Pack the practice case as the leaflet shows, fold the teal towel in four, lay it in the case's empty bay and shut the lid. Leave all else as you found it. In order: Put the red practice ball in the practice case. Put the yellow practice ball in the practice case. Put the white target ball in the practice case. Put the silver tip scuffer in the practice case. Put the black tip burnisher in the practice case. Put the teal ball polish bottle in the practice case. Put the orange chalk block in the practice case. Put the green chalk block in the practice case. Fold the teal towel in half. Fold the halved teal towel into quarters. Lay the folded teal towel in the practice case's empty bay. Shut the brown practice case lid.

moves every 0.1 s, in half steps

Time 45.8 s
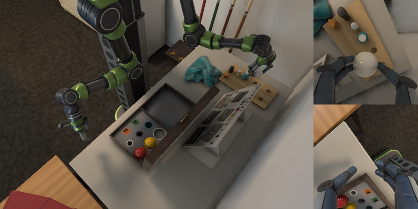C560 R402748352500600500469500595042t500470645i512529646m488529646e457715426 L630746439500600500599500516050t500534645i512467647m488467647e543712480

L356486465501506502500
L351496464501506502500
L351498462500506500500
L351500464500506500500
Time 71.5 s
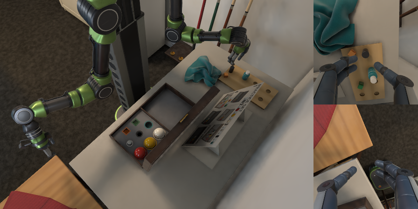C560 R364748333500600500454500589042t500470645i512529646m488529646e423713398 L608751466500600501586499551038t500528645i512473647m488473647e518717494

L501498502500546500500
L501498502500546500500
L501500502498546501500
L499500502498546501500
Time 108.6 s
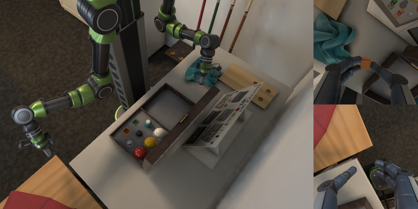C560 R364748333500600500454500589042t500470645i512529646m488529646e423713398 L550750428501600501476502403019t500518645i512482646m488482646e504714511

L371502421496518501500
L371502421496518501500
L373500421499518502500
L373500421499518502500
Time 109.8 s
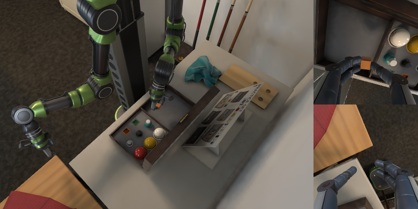C560 R364748333500600500454500589042t500470645i512529646m488529646e423713398 L489750390501600501449501414019t500518645i512482646m488482646e516716488

L371498421499518502500
L373498421499518502500
L373498421499518502500
L373502423499518502500
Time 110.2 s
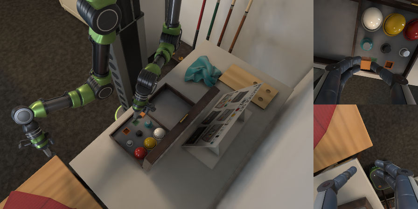C560 R364748333500600500454500589042t500470645i512529646m488529646e423713398 L468750377501600501440501420019t500518645i512482646m488482646e509714472

L373508423498520501500
L388526431498518501500
L411550446498514501500
L441570464
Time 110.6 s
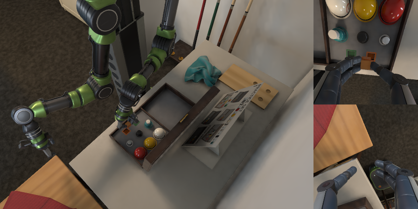C560 R364748333500600500454500589042t500470645i512529646m488529646e423713398 L451755366501600501433501426019t500518645i512482646m488482646e500707458

L468580482
L486568494
L498544499
hold
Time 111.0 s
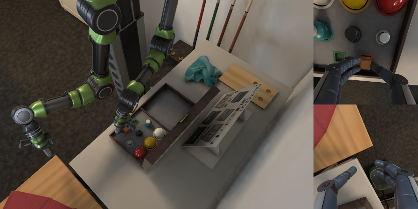C560 R364748333500600500454500589042t500470645i512529646m488529646e424713398 L448765364501600500432501426019t500518645i512482646m488482646e498706455

hold
hold
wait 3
L501498504
L503498503
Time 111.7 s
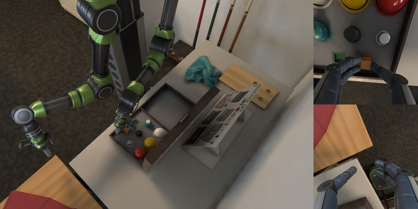C560 R364748333500600500454500589042t500470645i512529646m488529646e423713398 L448766364501600500432500426019t500518645i512482646m488482646e498706455

hold
hold
hold
L497500505502496499500
L495500505502494499500
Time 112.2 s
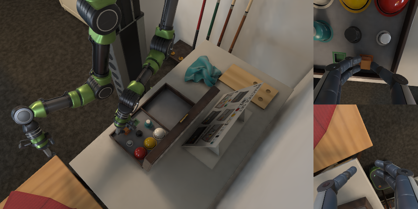C560 R364748333500600500454500589042t500470645i512529646m488529646e423713398 L448766364501600500433501426019t500518645i512482646m488482646e498706455

L495502505502494499500
L499504502
L499506502
L501508502
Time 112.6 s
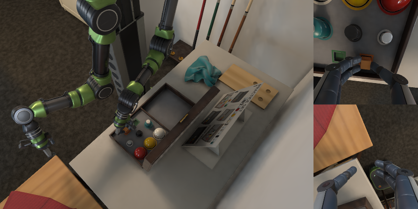C560 R364748333500600500454500589042t500470645i512529646m488529646e423713398 L448767365501600501435501424019t500518645i512482646m488482646e498706455

L501512502
L501516502
L501514502
hold
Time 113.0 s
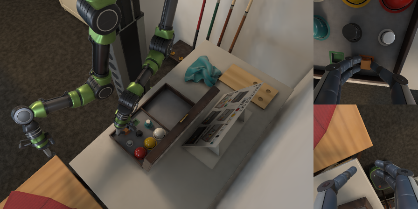C560 R364748333500600500454500589042t500470645i512529646m488529646e423713398 L448769365501600501435501424018t500518645i512482646m488482647e498705454

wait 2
Lt500495499i500505498m500506498
Lt500498500i500502500m500502500
Lt500501500i500499500m500499500
Lt500502500i500498500m500498500
Lt500503500i500497500m500496500
Lt500505500i500495500m500495500
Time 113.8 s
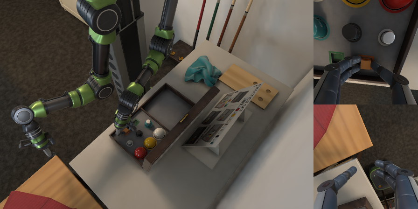C560 R364748333500600500454500589042t500470645i512529646m488529646e423713398 L448769365501600501435501424022t500519645i512480647m488480647e498705454

Lt500507500i500493500m500494500
Lt500508501i500493500m500494500
Lt500507501i500494500m500495500
Lt500506501i500497500
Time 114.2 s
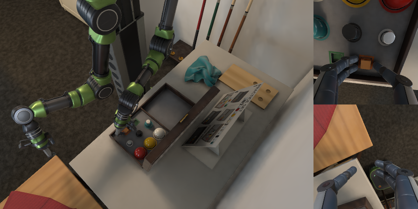C560 R364748333500600500454500589042t500470645i512529646m488529646e423713398 L448769365501600501435501424035t500525645i512473647m488474647e498705454

Li500501500m500501500
Lt500505501
L501496502
L501468502t500503501
L504436505
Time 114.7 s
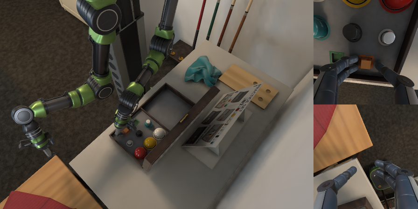C560 R364748333500600500454500589042t500470645i512529646m488529646e423713398 L448768365501600501435501424039t500530646i512474646m488475646e498706455

L523408516500496500500t500498500
L549402534500492500500t500496499
L582426556500486500500
L604456571500482500500
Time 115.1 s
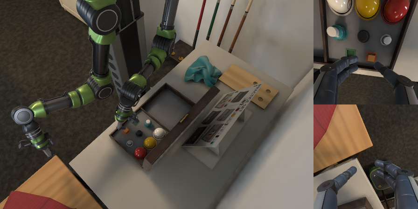C560 R364748333500600500454500589042t500470645i512529646m488529646e423713398 L454754368500600500437501422036t500528645i512474646m488475646e501709460

L618482584500480500500t500499500
L625494586502480499500
L626498588502480499500
L626500588501480498500
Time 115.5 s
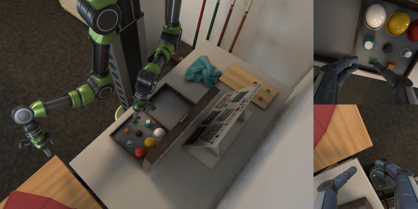C560 R364748333500600500454500589042t500470645i512529646m488529646e423713398 L473752381500600500446500416035t500527645i512474646m488475646e511715476

L626500588501480498500
L626500588499478498500
L626500588500478500500
L626500588500478500500
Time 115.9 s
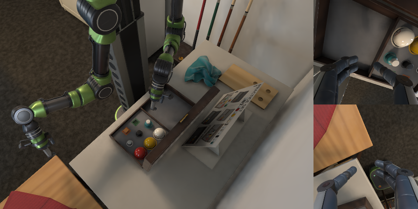C560 R364748333500600500454500589042t500470645i512529646m488529646e423713398 L493752395500600500457500410035t500527645i512474646m488475646e517717493

L628500587502480499500
L626500588501480498500
L628500587501480498500
L627500586499480498500
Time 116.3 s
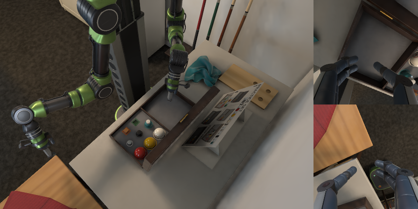C560 R364748333500600500454500589042t500470645i512529646m488529646e423713398 L513752409500600501467500406035t500527645i512474646m488475646e517716509

L630502581499478498500
L633502576501478498500
L637502568501478498500
L641500561501478498500
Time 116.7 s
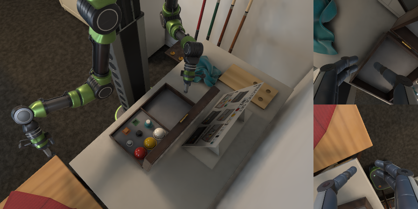C560 R364748333500600500454500589042t500470645i512529646m488529646e423713398 L534752421499600500479500402035t500527645i512474646m488475646e509714517

L645500552499478498500
L646500543499478498500
L650500534501478498500
L652500527501480498500
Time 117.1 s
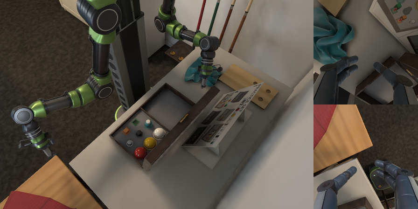C560 R364748333500600500454500589042t500470645i512529646m488529646e423713398 L557752428500600500491500400035t500527645i512474646m488475646e504714510

L654500518502480499500
L656500509502480499500
L656500503501478498500
L655500499499478498500
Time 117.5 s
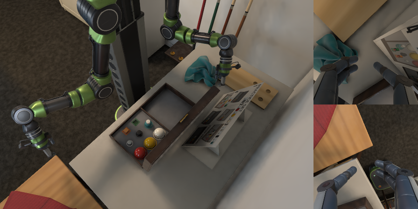C560 R364748333500600500454500589042t500470645i512529646m488529646e423713398 L581752430499600501502501400035t500527645i512474646m488475646e514717497

L655500497499478498500
L652498496499480498500
L652498496499480498500
L650500496499480498500
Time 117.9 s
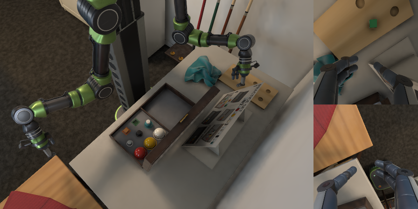C560 R364748333500600500454500589042t500470645i512529646m488529646e423713398 L606752429499600500514500401035t500527645i512474646m488475646e531716487

L640516497499480498500
L624534497501482498500
L587554499
L552562500499494498500
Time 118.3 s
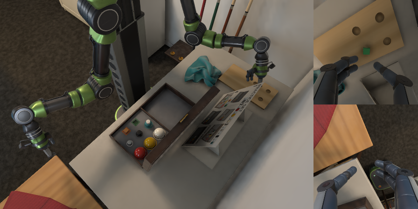C560 R365748333500600500454500589042t500470645i512529646m488529646e423713398 L627756428499600501523501403035t500527645i512474646m488475646e546712481

L521550502
hold
hold
hold
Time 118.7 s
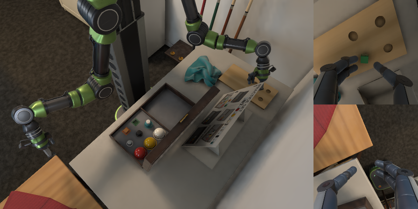C560 R364748333500600500454500589042t500470645i512529646m488529646e423713398 L630763428500600500524500403035t500527645i512474646m488475646e547711481

hold
hold
hold
L495516504500494500500
L489534507500492500500
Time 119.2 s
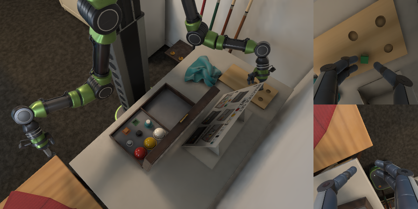C560 R364748333500600500454500589042t500470645i512529646m488529646e423713398 L629764429500600500526500403035t500527645i512474646m488475646e547711481

L489548507500492500500
L491548506
L495534505
hold
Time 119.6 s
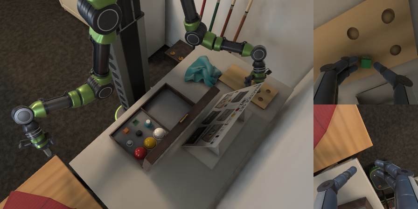C560 R364748333500600500454500589042t500470645i512529646m488529646e423713398 L628771429500600500528500404035t500527645i512474646m488475646e545712482

L499506502
hold
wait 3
Lt500492500i500508500m500508500
Lt500489500i500512500m500512500
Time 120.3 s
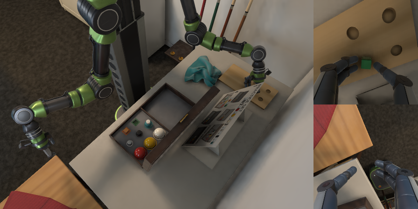C560 R364748333500600500454500589042t500470645i512529646m488529646e423713398 L628771429500600500528500404032t500525645i512476647m488476647e545712482

Lt500494500i500505500m500505500
Lt500496499i500503499m500503499
Lt500494497i500504498m500505498
Lt500492497i500506498m500507498
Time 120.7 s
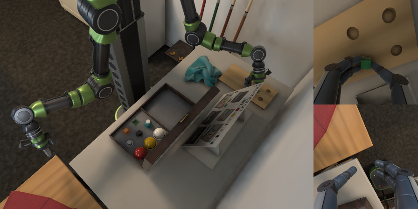C560 R364748333500600500454500589042t500470645i512529646m488529646e423713398 L628771429500600500528500404020t500519645i512482646m488482646e545712482

Li500506498
Lm500507498
Li500506498
hold
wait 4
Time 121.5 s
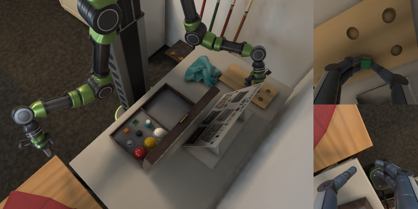C560 R364748333500600500454500589042t500470645i512529646m488529646e423713398 L628771429500600500528500404019t500518645i512482646m488482646e545712482

L501482502
L501452502
L494418502
L486390502
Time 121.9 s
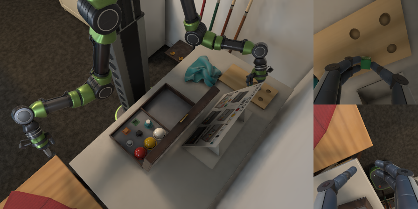C560 R364748333500600500454500589042t500470645i512529646m488529646e423713398 L628763429500600500528500404019t500518645i512482646m488482646e545712482

L459390503500504500500
L422412505500512500500
L388446506501520502500
L365474508501524502500
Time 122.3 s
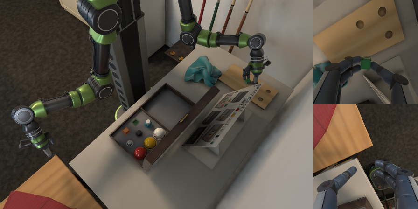C560 R364748333500600500454500589042t500470645i512529646m488529646e423713398 L616750429501600500522500402019t500518645i512482646m488482646e539714484

L357490508501524502500
L355496507501524502500
L355498507501524502500
L355500507501524502500
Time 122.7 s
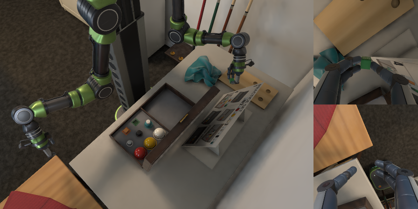C560 R364748333500600500454500589042t500470645i512529646m488529646e423713398 L593749430501600501509500400019t500518645i512482646m488482646e523717491

L352500505499524502500
L354500503499524502500
L354500498498524501500
L355500492500524500500
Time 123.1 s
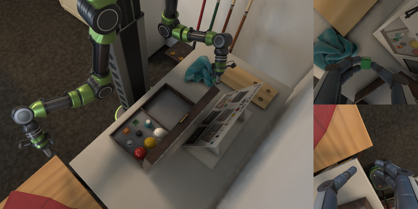C560 R364748333500600500454500589042t500470645i512529646m488529646e423713398 L569749430501600500495500400019t500518645i512482646m488482646e509716502

L357500485501524502500
L357500477501524502500
L361500470499524502500
L361500461499524502500
